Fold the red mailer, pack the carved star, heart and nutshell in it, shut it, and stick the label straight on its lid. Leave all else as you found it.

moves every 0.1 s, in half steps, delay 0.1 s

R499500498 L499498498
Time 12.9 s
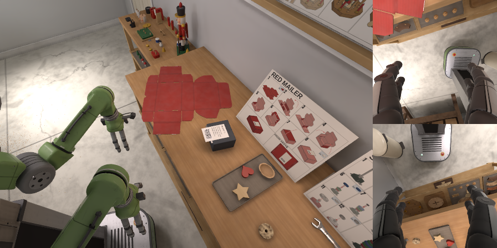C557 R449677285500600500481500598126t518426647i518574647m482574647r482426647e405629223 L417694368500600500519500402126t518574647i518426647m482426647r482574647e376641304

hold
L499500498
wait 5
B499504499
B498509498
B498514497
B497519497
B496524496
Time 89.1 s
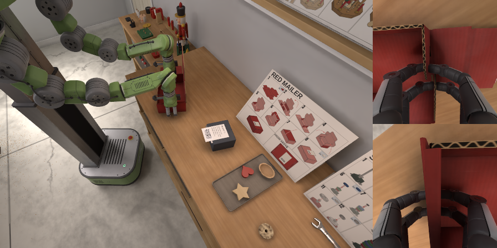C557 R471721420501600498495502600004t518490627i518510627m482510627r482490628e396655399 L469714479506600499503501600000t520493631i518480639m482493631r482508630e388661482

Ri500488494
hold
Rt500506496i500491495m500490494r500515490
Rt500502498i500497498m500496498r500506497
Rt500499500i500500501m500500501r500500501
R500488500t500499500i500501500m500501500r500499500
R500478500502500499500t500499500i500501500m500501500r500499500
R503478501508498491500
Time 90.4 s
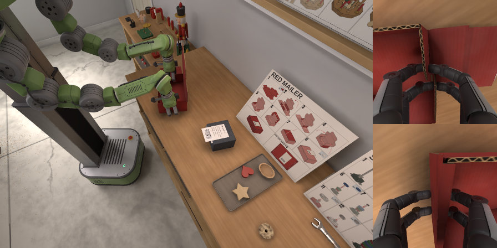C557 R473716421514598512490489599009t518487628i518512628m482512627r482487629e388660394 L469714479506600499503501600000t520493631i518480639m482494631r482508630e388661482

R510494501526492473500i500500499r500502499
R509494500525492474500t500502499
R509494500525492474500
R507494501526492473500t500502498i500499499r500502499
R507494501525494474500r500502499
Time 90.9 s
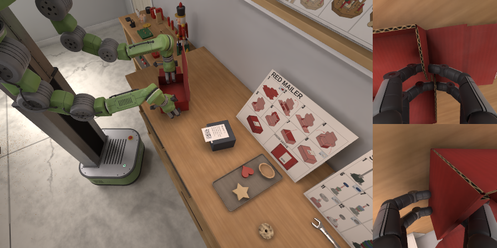C557 R477714421537585538476469592011t518487628i518513627m482514628r482488628e377668388 L469714479506600499503501600000t520493631i518480639m482493631r482508630e389660482

R507494501521494476500t501503499m500497498
R505494501514496485500i500498499
Rt501500503i500502503m500500501r500499502
Rt500501502i500500502m500498500r500501501
Rt500503500i500498500m500496498r500502500
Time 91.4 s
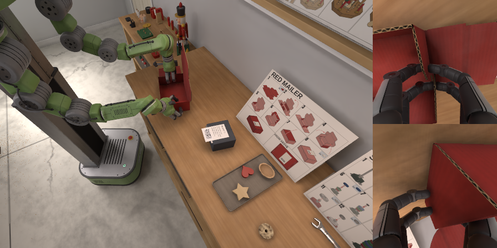C557 R479713422547571551466461586013t519485628i518514628m482515629r482488628e372671385 L469714479506600499502501600000t520493631i518479639m482493631r482508630e388660482

Ri500497499r500503499
Rt500508496i500490495m500489494r500510495
R498502501t500514492i500483490m500481488r500517489
Rt500516490i500481488m500478485r500521486
hold
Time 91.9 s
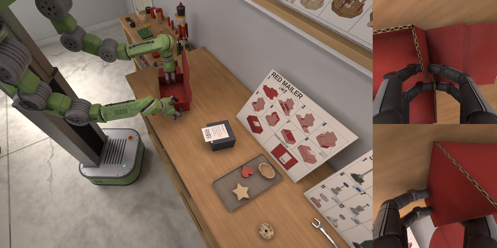C557 R479713421548571552466461585011t519485629i518512628m482514629r482488629e372671385 L469714479506600499502501600000t520493631i518479639m482493631r482508630e389660482

Rt499515490r500520488
hold
hold
R497502502t500513492i500484490m500480487r500517490
R498506504t501509495i500488493m500485491r500513493
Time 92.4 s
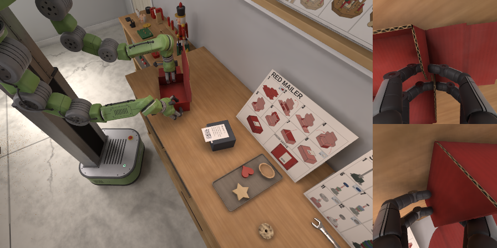C557 R479713421548571551466462586009t518487628i518512629m482514629r482489628e372671385 L469714479506600499502501600000t520493631i518479639m482493631r482508630e389660482

R498510504t501507497i500491496m500488493r500510496
R498512504t501506497i500494497m500490494r500508497
R497520502503500501500t500505498i500495498m500491495r500506498
R497530502t500504498i500496498m500492495r500504498
R498540504t500503499i500497498m500493496r500503499
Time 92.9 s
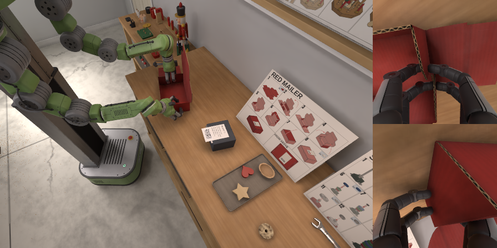C557 R479714422549570552465461585009t519487627i518513629m482514630r482489628e372672385 L469714479506600499502500600000t520493631i518480639m482493631r482508630e389660482

R495546503t500501502i500496498m500493498
R495546503m500494498
Ri500496499
hold
Rt500501501r500501501
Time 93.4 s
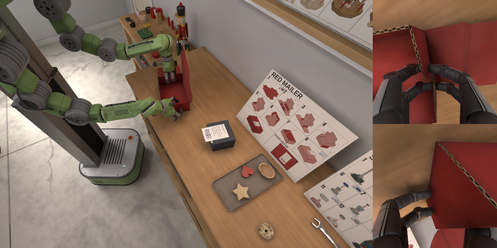C557 R480715422549571551466461586011t518487628i518514629m482515630r482490627e373672386 L468713479506600499502500600000t520493631i518479640m482493631r482508630e389660482

Ri500497499m500496498
Rt500501500i500499500m500498500r500501500
R495538503t500499500i500501500m500501500r500499500
R495536503i500501500m500501500
R495532503t500498500i500501500m500502500r500498500
R494522501t500497500i500501500m500503500r500497500
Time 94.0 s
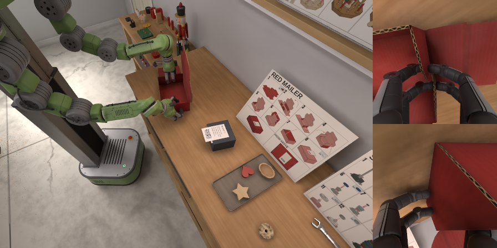C557 R480716422547572551467460586016t518485628i518517629m482517630r482489627e374672386 L469714479506600499502500600000t520493631i518479640m482493631r482508630e389660482

R494512501t500494501i500504500m500506500r500492501
R496498500t500494501i500505500r500491502
R496484500t500494502i500506501r500492503
R496458500t500496502
R493434499i500501501
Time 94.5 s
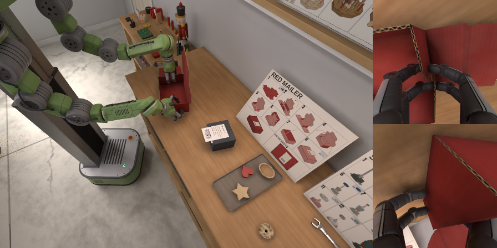C557 R480713422547571552466460585030t518478630i518524630m482522630r482479629e373672386 L469714479506600499503501600000t520493631i518479640m482494631r482508630e389660482

R494416501500502500500t500500501m500500501
R492410502500508504500i500498500
R478438510503528514500i500499500
R467474519507552524500
R462494522508564530500
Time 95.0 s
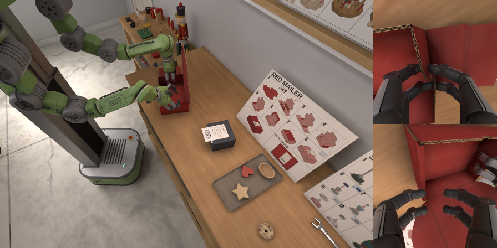C557 R476695423550573546483457589030t518477631i518523631m482523631r482478630e371668386 L469714479506600499503501600000t520493631i518479640m482494631r482508630e389660482

R459496521509566532500
R459500521507566533500
R461502520507566533500
R463500519509566532500
R463500519509566532500
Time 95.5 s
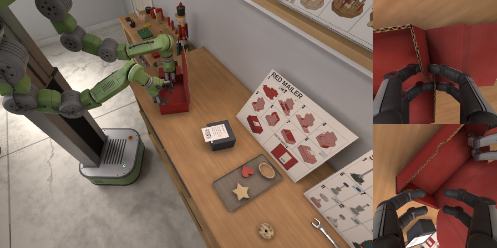C557 R466695428547586520549455575030t518477631i518523631m482523631r482478630e366664391 L469714479506600499503500600000t520493631i518479640m482494631r482508630e389660482

R464500521509566532500
R464500521507564533500
R464504518507564533500
R465510515506558531500
R475530509502538529500
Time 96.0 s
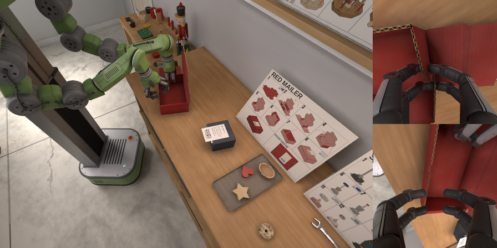C557 R455696433527596504593473527030t518477631i518523631m482523631r482478630e371656397 L469714479506600499503501600000t520493631i518479640m482494631r482508630e389660482

R488546502499516526500
R495534499498504517500
R497510499
hold
hold
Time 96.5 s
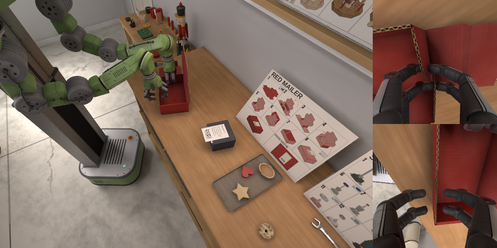C557 R453703434512599500598488516030t518477631i518523631m482523631r482478630e377652399 L469714479506600499503501600000t520493631i518479640m482494631r482508630e389660482

hold
hold
R499502498
hold
R499500498
hold
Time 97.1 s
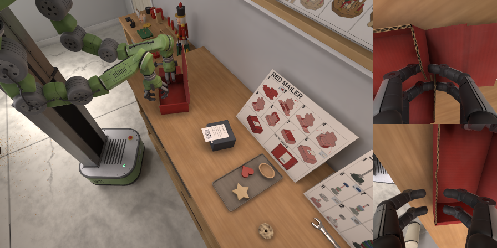C557 R453703434512599501598488516030t518477631i518523631m482523631r482478630e377652399 L469714479506600499503501600000t520493631i518479640m482494631r482508630e389660482

hold
R497510499499502503500t500503500i500497500m500497500r500502501e508508502 Lt500490491i500518493m500519487r500481487e502498499
R497524499499504507500t500505500i500495500m500495500r500504501 L498500501t500496497i500507498m500507496r500493496
R497528499499504507500i500495500m500495500r500505500 Lt500501500i500500501m500500501r500500501
R497526499499504507500t500504500i500495500m500495500r500505500 L498500501t500502500i500500503m500499500r500501500
R496528500499504507500i500495500m500495500r500505500 L497500502t500502500i500499504m500498500r500502500
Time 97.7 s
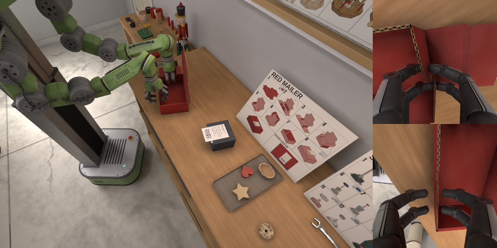C557 R452708434508600500599492514022t518481631i518519631m482519631r482481631e378654400 L469714479506600499503500600000t520493631i518479640m482493631r482508631e389660482

R497526499499504505500t500503500i500495500m500495500r500505500 Lt500502500i500499505m500498500r500502500
R496514498499502503500t500503500i500495500m500495500r500505500 L498498501t499509501i500492505m500493500r500507500
R497502499t500504500i500495500m500494500r500505500 Lt499520501i500481503m500488499r500511499
Rt500504500i500495500m500500499r500505500 L498494501t499520499i500480501
Rt500504500i500495500r500505500 Lt499514499i500485500r500505500
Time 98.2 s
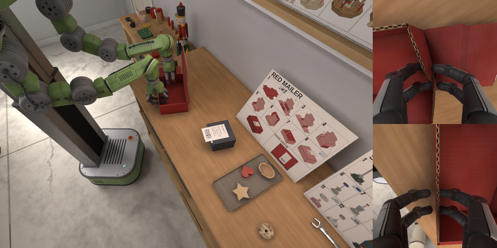C557 R452713434503600499599497511010t518486631i518512631m482512631r482488631e380654401 L469714480506600500503500600019t519505632i518469647m482486631r482515631e388660482

Rt500504500i500495500r500505500 L498498501t500507499m500498500
Rt500505500i500498500r500505500 L498498501i500498499
Rt500505499i500500499r500500499 Li500501499
Rt500502499i500498499r500502499 Li500502498
Rt500504496i500489494m500491496r500510494 Li500503497
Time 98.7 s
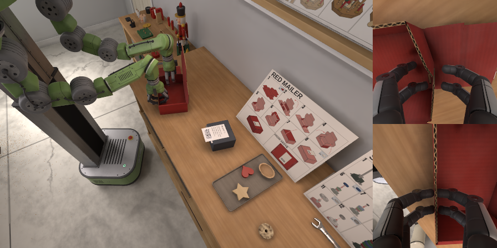C557 R452713434503600499599497511001t518493631i518509631m482513630r482493632e380654401 L469714480506600499503500600048t519520631i518456647m482480631r482520631e388660482

Rt500509492i500480487m500483490r500518487 Li500503495
Rt500513489i500475481m500479485r500523482 Li500504494
Ri500477483m500481487r500521484 Li500504494
Rt500513490 L497498499i500504494
L493496499i500503494
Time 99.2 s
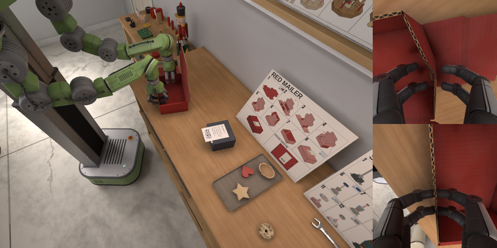C557 R452713434503600499599497511000t518494630i518508630m482509629r482495630e380654401 L469714480506600500503500600042t519520631i518462639m482480631r482520631e388660482

Li500503494
Li500504495
Li500504497
Li500504499
Li500504500
L497482499i500505500
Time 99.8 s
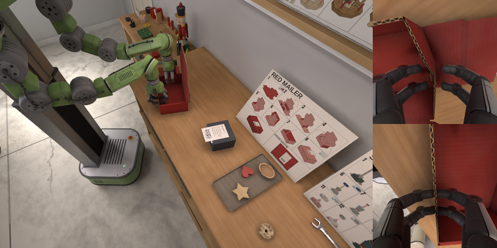C557 R452713434503600499599497511000t518494630i518508630m482509629r482494630e380654401 L468713480506600500503500600034t519520631i518469631m482480631r482520631e388660482

L498452501i500505500
L497428506498500501500i500505500
L496418516496498500500i500505500
L494432547488492502500i500505500
L492464595474486508500
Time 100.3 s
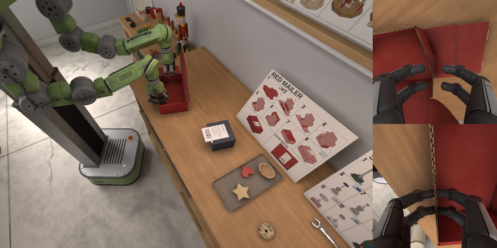C557 R452713434503600499599497511000t518494630i518508630m482509629r482494630e380654401 L468700482507600498503502600027t519520631i518477631m482480631r482520631e388655483

L487492627470482508500
L485504635476484507500
L484510629490490506500
L484516622504496502500
Rt500512491i500476482m500481486 L484518606512498500500
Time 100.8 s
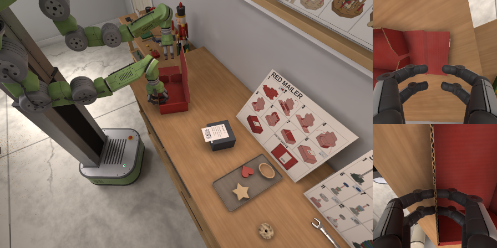C557 R452713434503600499599497511000t518494630i518508630m482509629r482494630e380654401 L465697513502598478490522597024t519520631i518480631m482480631r482520631e392648499

L487512583512500500500
L491508553510500501500
hold
L498500501
hold
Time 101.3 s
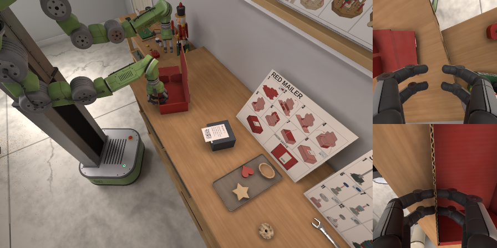C557 R452713434503600499599497511000t518494630i518508630m482509629r482494630e380654401 L463701533501599485489515598024t519520631i518480631m482480631r482520631e394649506

hold
Le500512500
hold
hold
R477498504503500501500 L486504499502500499500t500498500i500503500m500503500r500497500
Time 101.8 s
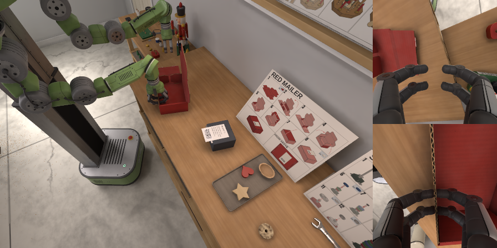C557 R452713434503600499599497511000t518494630i518508630m482509629r482494630e380654401 L463701533501599486488514598024t519520631i518480631m482480631r482520631e394650506

R460496507505502501500 L475510500503500501500t500496500i500505500m500505500r500495500
R468490500517502502500 L469514502503498501500i500505500m500505500r500495500
R487484489530500504500 L469514502t500496500i500505500m500505500r500495500
R498482480532500505500 L474522499i500505500m500505500r500495500
R502482478533500506500 L482528497496498500500t500497500
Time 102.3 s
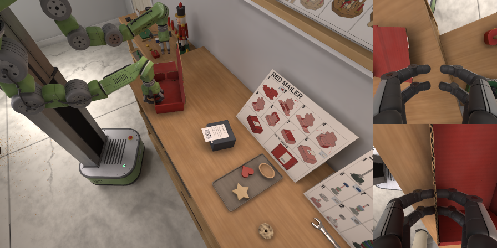C557 R446711434502599511599497510000t518494630i518508631m482509629r482494630e374655396 L457704533501599487488513598014t519516631i518485631m482485631r482515631e389653505

R503484480535500505500 L491532496490498499500t500496500
R503484480534500504500 L494534497487500498500t500498498i500505498m500504498r500496498
R500486479532500503500 L496530498487500498500t500499500i500501500m500501500r500499500
R501488481527498503500 L498522497489500497500
R499492487515500503500m500481485r500521485 L498512497494500497500m500499501r500501501
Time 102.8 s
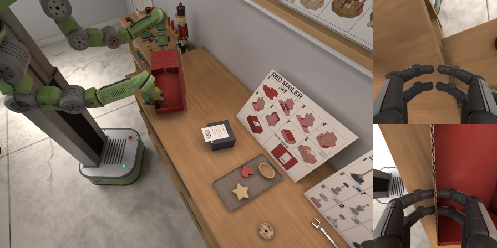C557 R447706430498591541600498510000t518494630i518508631m482509629r482494630e372656389 L455713533502598479487521597005t519512630i518491630m482490630r482510630e388656506

R499496494505500501500 Li500499500
hold
hold
L502504476483500498500
L505510451463500496500
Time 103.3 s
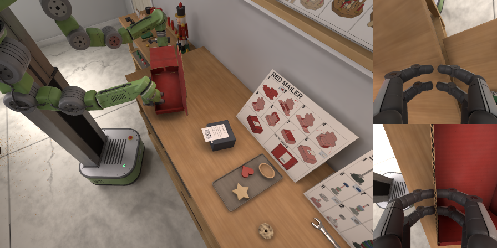C557 R447705429497588547599498510000t518494630i518508631m482509629r482494630e373655388 L455714532503597476487525596006t519512631i518490630m482490631r482510630e387657507

L507508432450500494500
L510502416445500492500e507500512
L511496406449500492500e503506501
L509494403459500493500e500508488
L508496405470500496500e494510478
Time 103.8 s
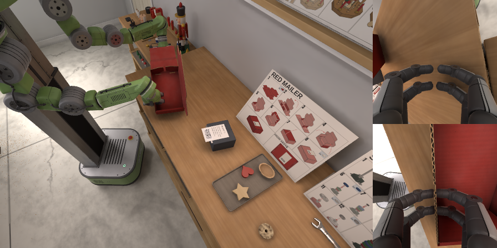C557 R447705429497588547599498510000t518494630i518508631m482509629r482494630e373656388 L458716512508578438490562578006t519512631i518489630m482490631r482510631e389657509

L508498413480500497500e494514473
L508498424487500498500
R497500499 L507496439
R497504506490500499500 L501498465
R496508514479500496500 L499498489502500499500
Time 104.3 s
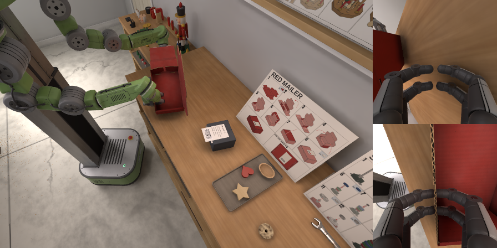C557 R447705429497588547599498510000t518494630i518508631m482509629r482494630e373655388 L460715492509567426491574567006t519512631i518489630m482490631r482510631e387660502

R496508516475500496500 L498498501504500500500
R496510516473502497500 L498498504
R496512514475502496500 L498498504503500501500
R496514514475500496500 L499496505504500500500
R496518514473500497500e509508525 L498496504504500500500e500496500
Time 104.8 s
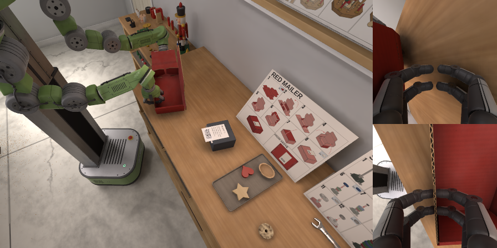C557 R447708432500597526599497510000t518494629i518508630m482509629r482494631e373655393 L460715490509569428491573568006t519512631i518490630m482490631r482511631e386660501

R495524512470500496500t500512493i500477483m500481484 L498496504504500500500i500498501
R495528512471500498500 L499496503i500497501
R494528510474500499500 L499496503503500501500i500496501
R494520506486500499500
R495510499496500500500 L499498498503500501500
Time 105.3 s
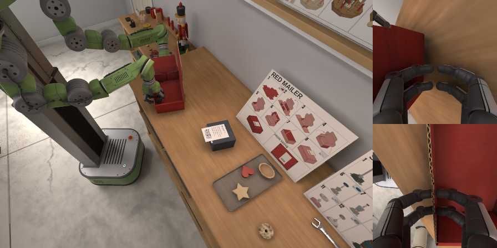C557 R447713436503600501599497510000t518494630i518508630m482509628r482494631e376655399 L460715492509571430491571570006t519512631i518490631m482490631r482510631e386659501

Li500498500
hold
L498494497t499502499i500496500m500497500r500503500
L503474489493500499500t499508499i500490500m500491500r500509500
R496508498 L508454477486502499500t500512500i500484499m500487500r500512500
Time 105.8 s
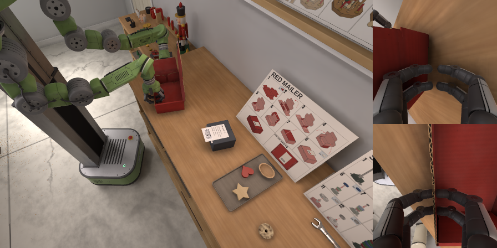C557 R447713436504600499599496511000t518494630i518508630m482509628r482494631e376655400 L460714492509572431491570571009t519512631i518487631m482489631r482511631e386659501

R496510498 L506446467487502498500t500509500i500485499m500490500r500510500
L504450459492500498500i500488500
R494512497 L504474454503500501500
L505502456513500502500
L505514460518500503500i500499501
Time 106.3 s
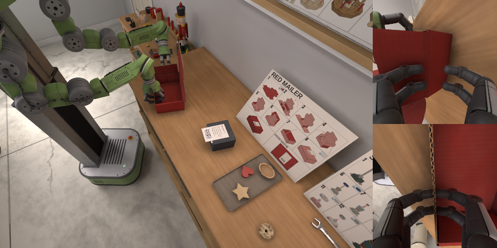C557 R447713436504600499599496510000t518494630i518508630m482509628r482494630e376655400 L462703483509567426492575566036t518524630i518471630m482477631r482523631e386656498

L501518465523500503500i500499502
L498518471530500504500i500499503m500496503
L496518477535502505500i500499503m500494505
L495522482536502507500i500503502m500492507
L495524491538500506500i500504500m500495506
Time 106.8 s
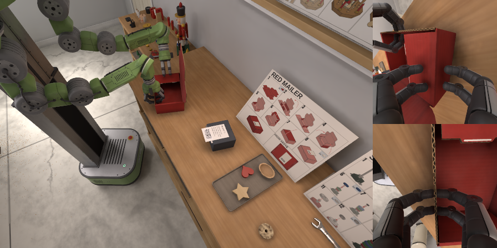C557 R447713436504600499599496510000t518494630i518508630m482509628r482494630e376655400 L463706476507582443490557581036t518524630i518471631m482478628r482523631e384657492

L495528496538500506500i500504499
L495532499537500504500i500503499
L495532499535500505500i500503500m500502500
L493530499532500505500i500504500m500502499
L494528501532500503500m500503499
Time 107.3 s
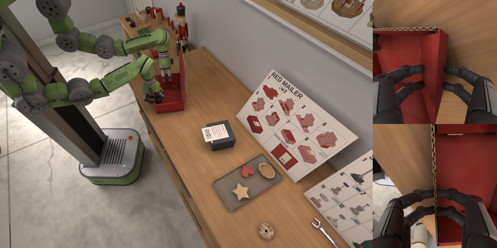C557 R447713436504600499599496510000t518494630i518508630m482509628r482494630e376655400 L462713475503595470489530595034t518524630i518474630m482473633r482523631e384659486

L496528500529500502500i500504500m500503498
L497524499525500504500
L496522500523500503500m500502498
L498512501m500502499
L497506502504500500500
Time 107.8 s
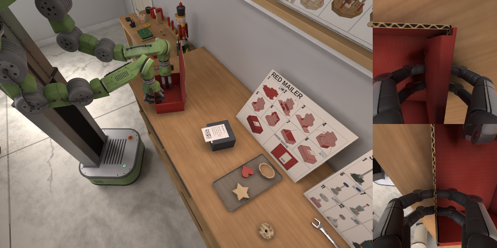C557 R447713436504600499599496510000t518494630i518508630m482509628r482494630e376655400 L461720476500600498488502599031t518523630i518476631m482476631r482523631e384660481

hold
hold
L499502505t500498500i500502500m500501500r500497500
Lt500495500i500501500m500500501r500495500
L499504505i500501500m500500501r500495500
Re499502498 L499504505i500501500m500501500r500495500e501510502
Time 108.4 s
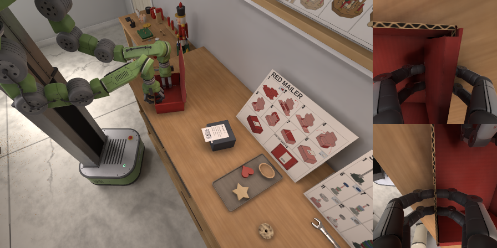C557 R447713436504600499599496510000t518494630i518508630m482509628r482494630e376655400 L461721476500600500488500599030t518521630i518476631m482476631r482521631e384660481

L499502505t500503500m500501500r500495500
L499502505t500497498i500511496m500511496r500492496
L499502505t500490494i500520490m500520490r500483489
L499502505t500485491i500527484m500527485r500477484
Lt500488493i500524486m500523487
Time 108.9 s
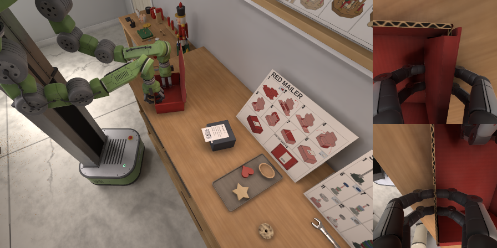C557 R447713436504600500599496510000t518494630i518508630m482509628r482494630e376655400 L461721477500600500488500599026t518519629i518476630m482476630r482517630e384662481

Rt500512492i500476482m500481486 L500494500t500492496i500516491m500515493r500482490
L501492497t500491498i500513495m500512496r500482492
Li500513494
Lt501492496r500482490
Li500514491m500513492r500482488
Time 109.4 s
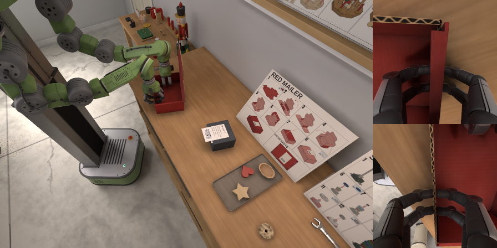C557 R447713436504600499599496510000t518494630i518508630m482508627r482494630e376655400 L461721478499600500487500599005t518510627i518489627m482489626r482510627e384662481

Lt500492494
hold
Lt500494496i500511493m500510494r500486491
Lt500498499i500504498m500504498r500495497
Lt500501500i500499500m500499500r500500501
L501488497t500502500r500501500
L502478499498502497500i500498500m500499500r500501500
